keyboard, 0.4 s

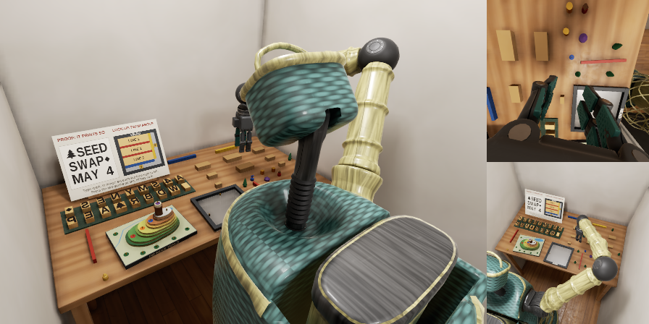R 24 540 1115, -1 100 1, 33 2 -94, 49. Base. Camera 740, 2 49 87, 100 -5 0

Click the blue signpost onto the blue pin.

> d26 f11 w12 k1 q10
